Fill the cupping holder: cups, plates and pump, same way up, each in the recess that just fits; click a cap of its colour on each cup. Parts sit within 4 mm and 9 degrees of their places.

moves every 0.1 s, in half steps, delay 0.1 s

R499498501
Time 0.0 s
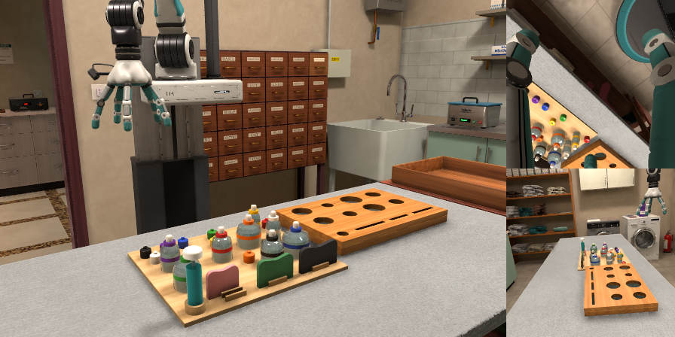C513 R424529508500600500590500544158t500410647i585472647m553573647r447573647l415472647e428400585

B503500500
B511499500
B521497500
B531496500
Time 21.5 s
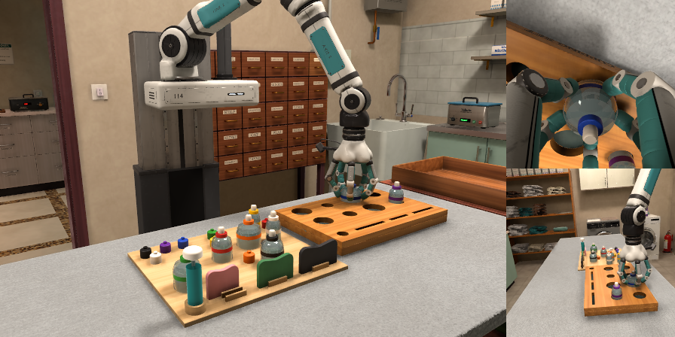C513 R566582524500600500600500504053t500465646i533489646m520528646r479528646l467489646e513436550

Rt500507497i490504496m493491496r507490496l510503496
Rt500500499i499500500m500499500r500499500l501500500
Rt500499500i501500500m500501500r500501500l499500500
Rm500501500r500501500
Rt500499500i501500500m500501500r500501500
Rm501501500l499500500
Rt500496500i505499500m503504500r497504500l496499500
Rt500495500i506498500m504505500r496505500l494498500
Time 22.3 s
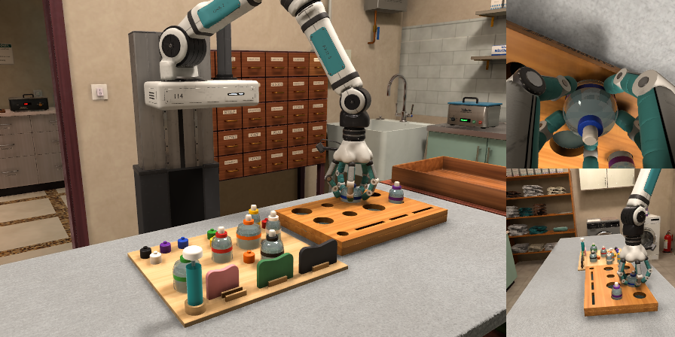C513 R567582524500600500600500504059t500463646i535488646m522530646r478530647l464488646e513436550

Rm503504500r497504500
Ri502499500m501502500l498500500
Rl500500501
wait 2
R497476500t500502501i498501500m499498500r502498500l502501500
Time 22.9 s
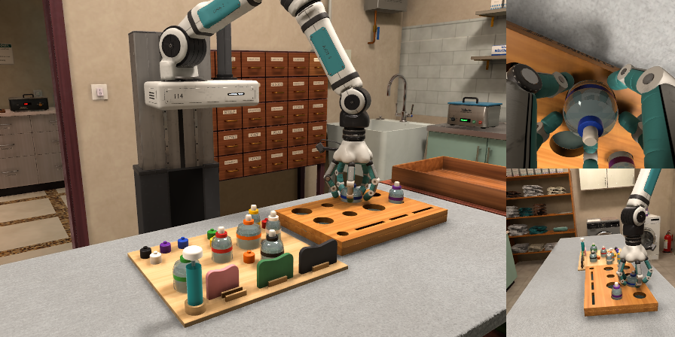C513 R566583524500600500600500504069t500458646i540487646m525534646r475534647l460487646e513436550

R494452497t500503500i495502499m497495499r503495499l505502499
R482430484500498500500t500500501i499500500m500499500r501499500l502501500
R465424467500496500500t500502499i497501499m498498499r502498499l503501499
R447442446500494500500t500501500i501500500m500501500r500501500l499499500
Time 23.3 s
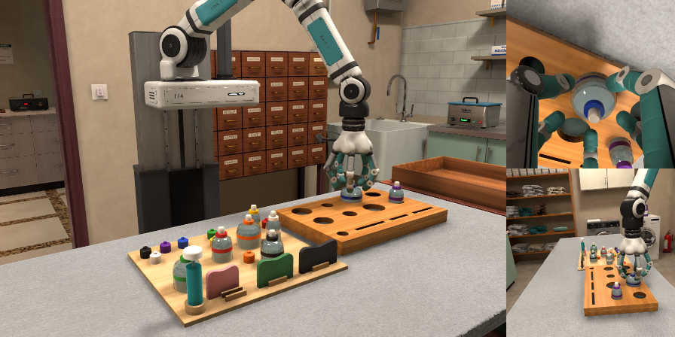C513 R565574522500600500600500504063t500460646i537488646m523532646r477532646l463488646e509430550

R431468430500494500500t500501500
R427488423500494500500i501500501m501501501
R426496421500494500500
R426498421499494501500
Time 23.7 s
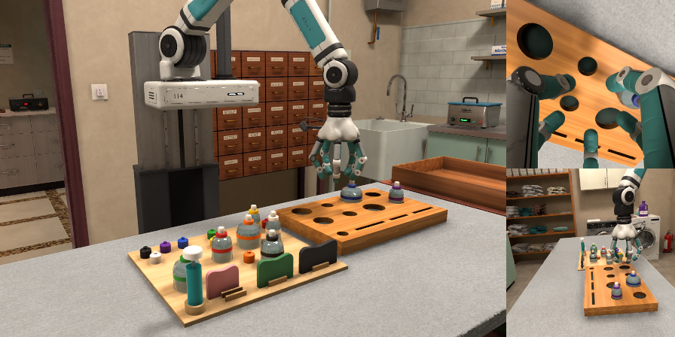C513 R552565508501600500600499509063t500460647i538488646m523532646r477532646l462487646e499423544

R426498421499494501500
R424498423499494501500
R424498423500496500500
R426498421500496500500
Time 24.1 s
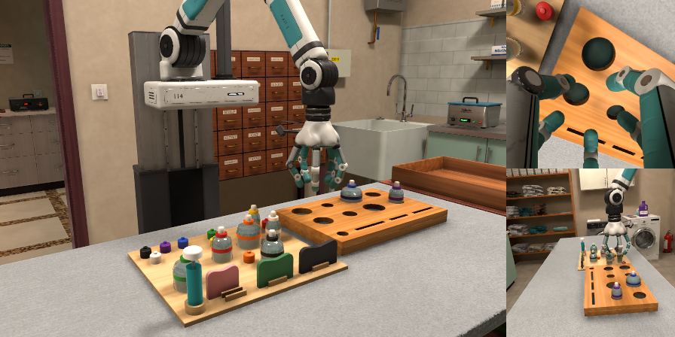C513 R538565492500600500599500513064t500460647i538488647m524533647r477532646l462487646e491422535

R424498420499494501500
R424498420499494501500
R424498423499494499500
R424498423499494499500
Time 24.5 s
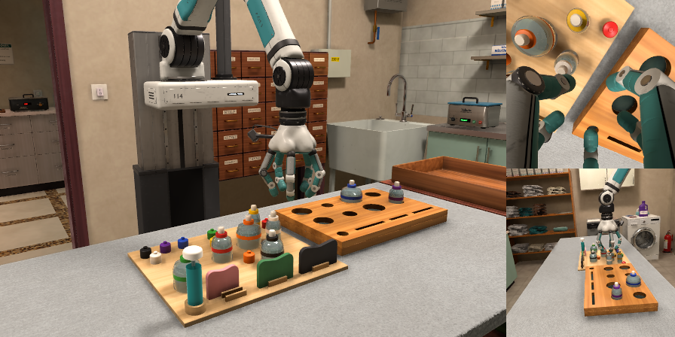C513 R519565472500600500598500518064t500460647i538488647m524533647r477532646l462487646e482424526

R426498421499494501500
R426498421499494501500
R426498421499494501500
R424498423500494500500
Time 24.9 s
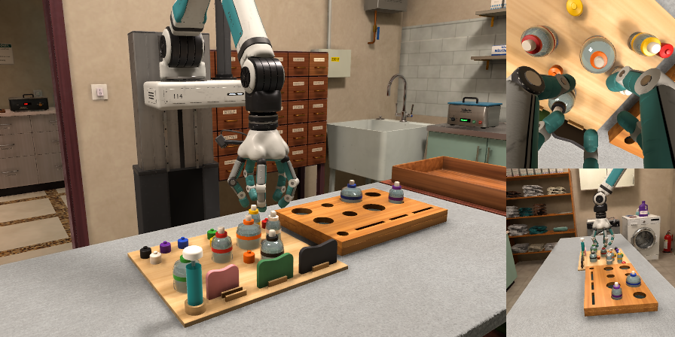C513 R503565454500600500597500522064t500460647i538488647m524533647r477532646l462487646e474428518

R424498423500494500500
R424498423499494501500
R427500423497494500500
R427504423499496499500
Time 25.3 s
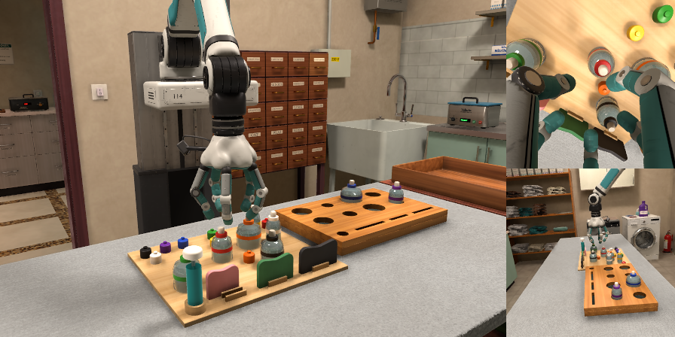C513 R487565437500600500596500527064t500460647i538488647m524533647r477532646l462487646e465435510

R430508426500496500500
R444520443499496501500
R462530461497496500500
R482520481
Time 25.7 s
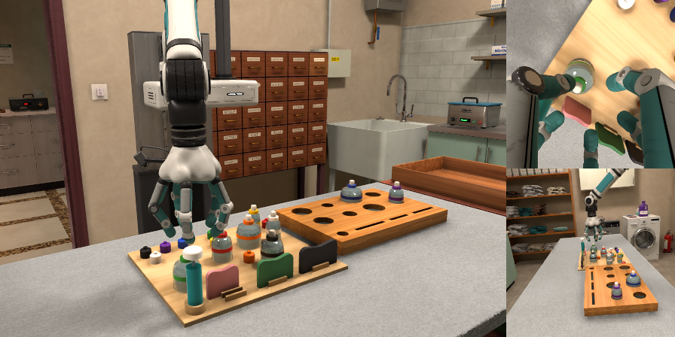C513 R472568421500600501595499530064t500460647i538488647m524533647r477532646l462487646e458446503

hold
R500496503499500501500
hold
R500504503t500501500i498500500m499498500r500499500l501501500
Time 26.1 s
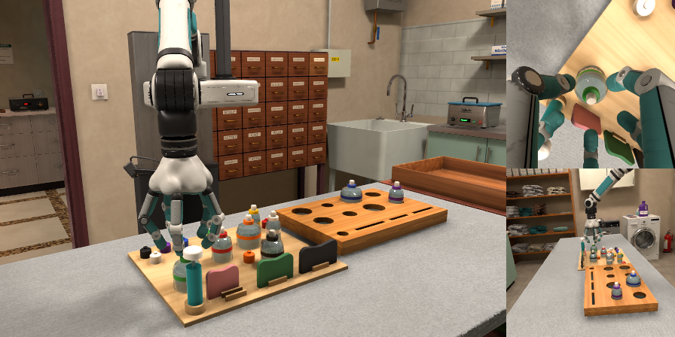C513 R470571418500600500595500531064t500460647i538488647m524533647r477532646l462487646e457449501

R501534501t500502500i496501499m498497499r501498500l503501500
R501562501t500507498i489503497m494491497r506492498l510503498
R500566503t500501500i499500500m499499500r500500501l500500501
R499548501r499501501l499500501
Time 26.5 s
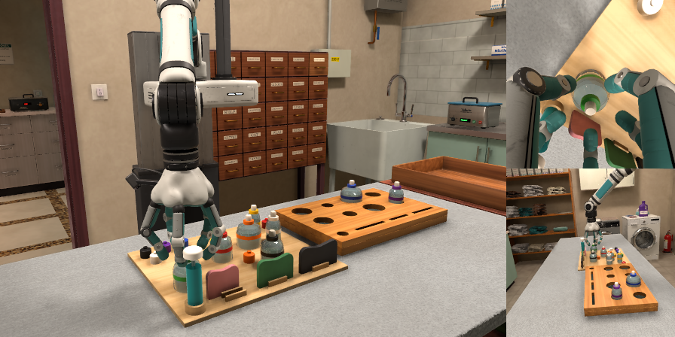C513 R470578418500600500595500531058t500463646i534489646m522530646r478530646l465488646e457454499

R497524503t500497501l496499501
hold
Rm501501500
Ri501500500
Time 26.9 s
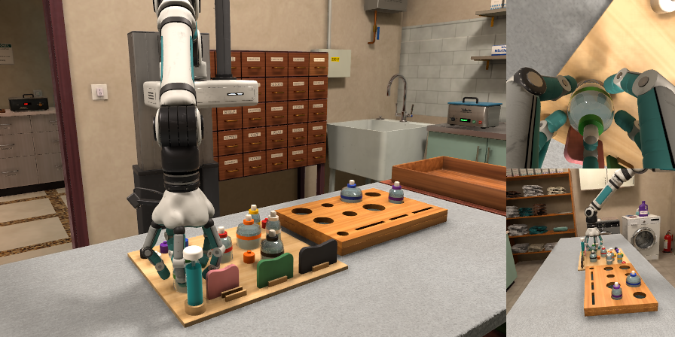C513 R470585418500600500595500531059t500462646i535488646m522530646r478531647l464488647e457459498

hold
hold
R501498501
hold
R500498503
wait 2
Rt500502500i498501500m499499500r501498500l502501500
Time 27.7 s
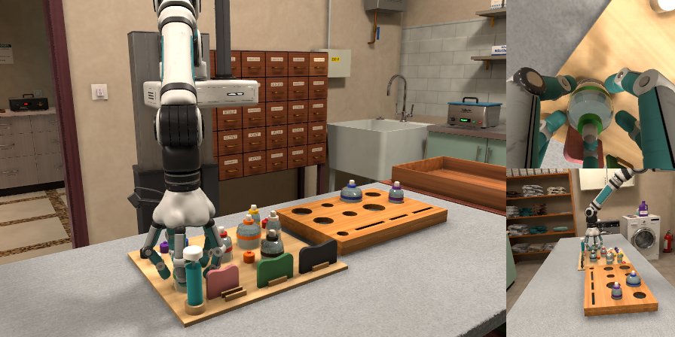C513 R471585418500600500595500531060t500462647i536488647m522531646r478531647l464488647e457459498

Rt500505500i495502500m497496500r503495500l505502500
Rt500508500i492503500m495493500l508503500
Rt500505500i495501500m497496500r503496500l505502500
Rt500505500i495501500m497496500r504496500l505502500
Rt500501499i498500499m499498499r502498499l502500499
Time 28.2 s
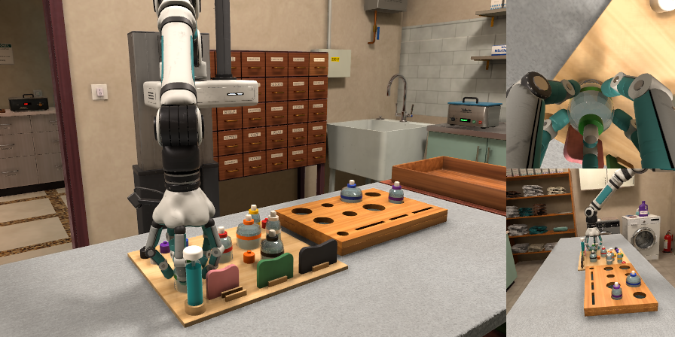C513 R471585418500600500595500531049t500468647i531490647m519527647r480527647l469490647e457459498

Rt500507497i490503496m494492496r506492496l510503496
R500498503t500512495i483506492m489485492r510485492l518505492
R500494503t500516494i479507490m486482490r513482490l522507490
R499476501t500515493
R500454503
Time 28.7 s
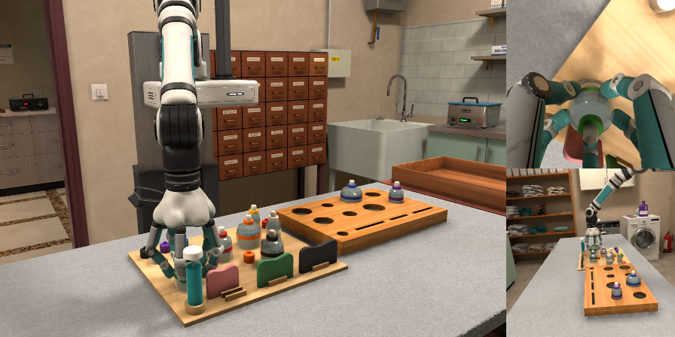C513 R471585419500600500595500531046t500470646i529491646m518525646r482525646l471491646e457459498

R506424511
R514408523t500514494
R533424548
R553452574
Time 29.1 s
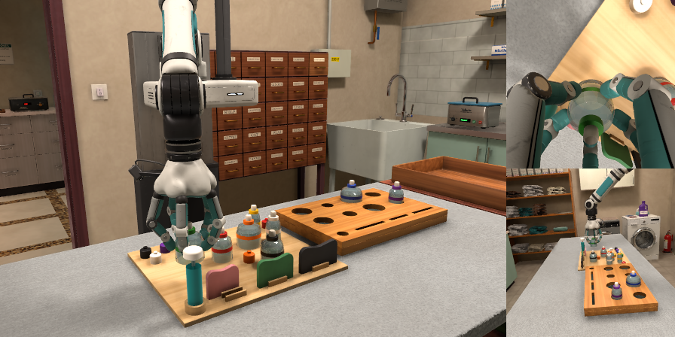C513 R472573420500600499595500531046t500470646i529491646m518525646r482525646l471491646e458446502

R561476585
R564492588
R563498590
R563498590
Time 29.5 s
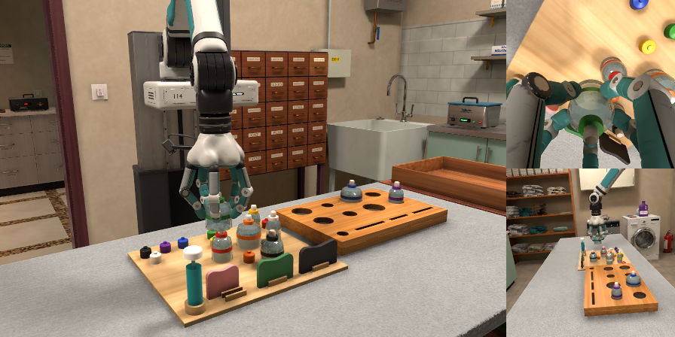C513 R485564438500600499595500531046t500470646i529491646m518525646r482525646l471491646e464432511

R563498590
R563498590
R563498590
R563498590
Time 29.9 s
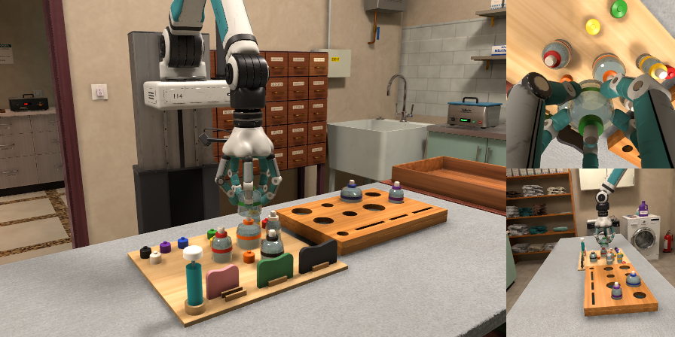C513 R499564458500600499595500531046t500470646i529491646m518525646r482525646l471491646e472424520

R563498590
R563498587
R561500588
R561504588
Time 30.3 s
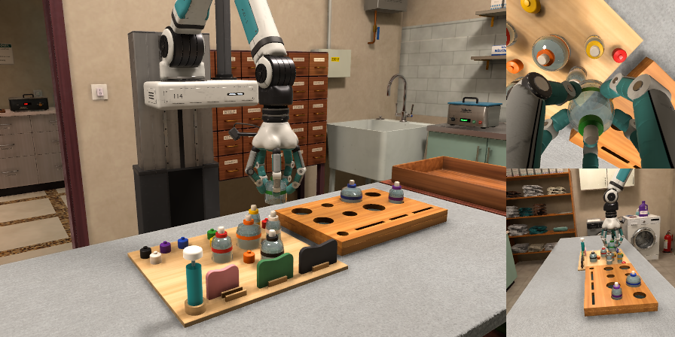C513 R512564475500600499595500531046t500470646i529491646m518525646r482525646l471491646e480419529

R559518585
R554532578
R536546554
R517550528
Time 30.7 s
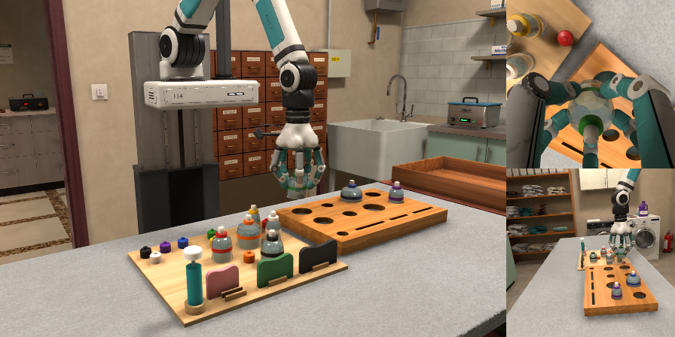C513 R528568497500600499595501531046t500470646i529491646m518525646r482525646l471491646e489420537

R504532510i480507490m488482490r512482490
R499508504
hold
hold
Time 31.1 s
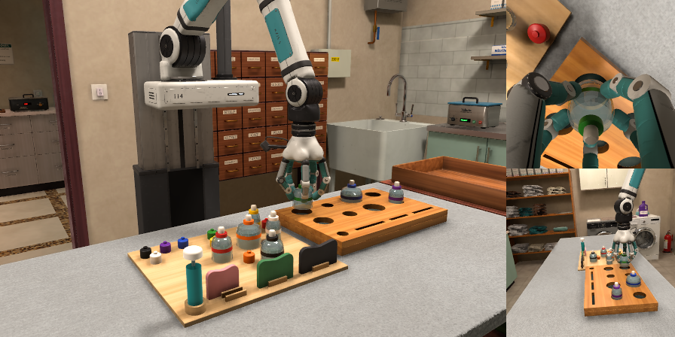C513 R530575500500600500595500531046t500470646i529491646m518525646r481525646l471491646e493424536

hold
hold
hold
R496498499
hold
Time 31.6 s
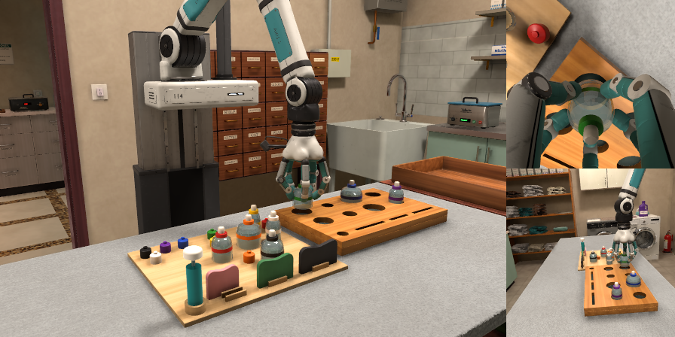C513 R530575500500600500595500531046t500470646i529491646m518525646r481525646l471491646e493424536

hold
hold
R499508501
R496518501
R496520501
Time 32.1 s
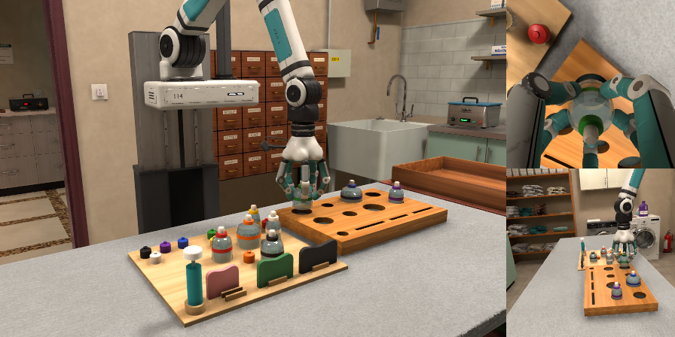C513 R530576500500600500595500531046t500470646i529491646m518525646r481525646l471491646e493425535

R497516500
R497518500
R497518500500500500500
R497510503
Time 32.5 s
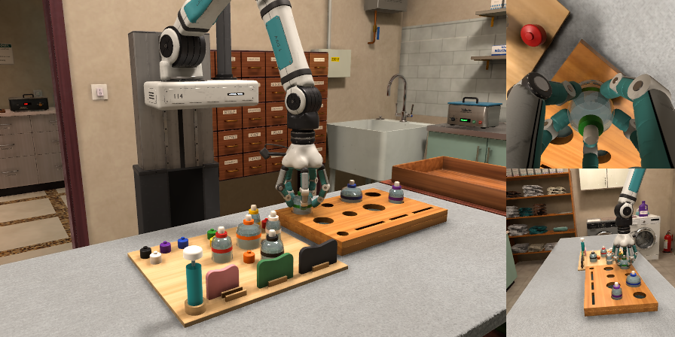C513 R530581500500600500595500531046t500470646i529491646m518525646r481525646l471491646e495428533

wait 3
Rt500507497i490504496m494491496r506491496l511504496
Rt500499500i499500500m500499500r500499500l501500500
R497500500i501500500m500501500r500501500l499500500
hold
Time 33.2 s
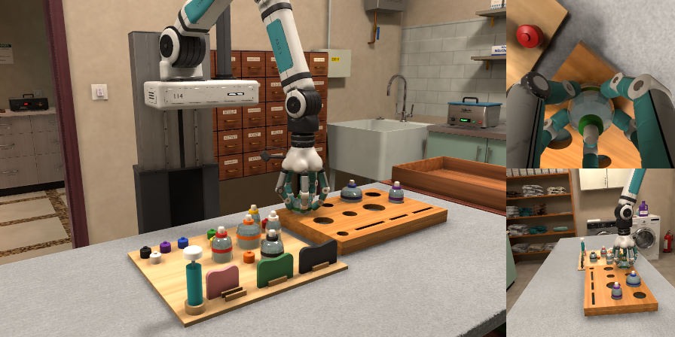C513 R530582500500600500595500531049t500468646i530490647m519526646r481526647l470490647e496429533

Rt500499500m500501500r500501500
Ri501500500m501500500r499500500l499500500
Rt500495500i505498500m503503500r497503500l495498500
Rt500495500i506498500m504505500r496505500l494498500
Rm502504500r498504500
Ri502499500m501502500r499502500l498499500
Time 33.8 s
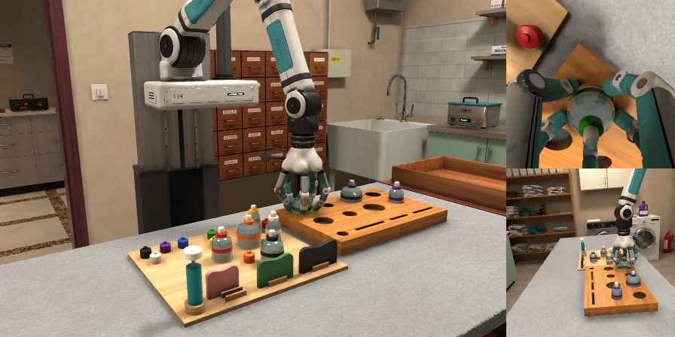C513 R530582500500600500595500531054t500465646i533489646m521528646r479528647l467489647e496429533

hold
hold
R499480501t500497500i502499500m501501500r499502500l498499500
R496458499
R487438490
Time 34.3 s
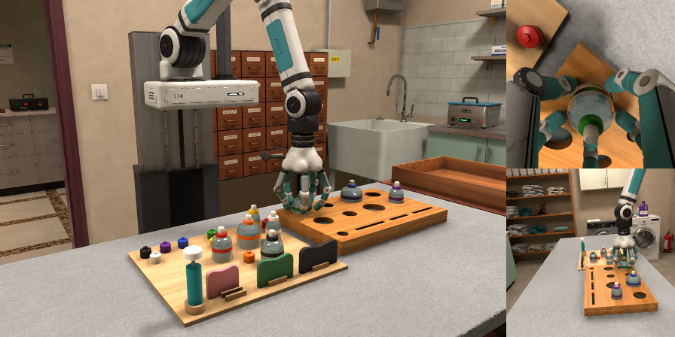C513 R530581500500600500595500531061t500462646i537488646m523531646r477531647l464488647e495428533

R475426477l499500500
R459440459
R444464443
R437482433
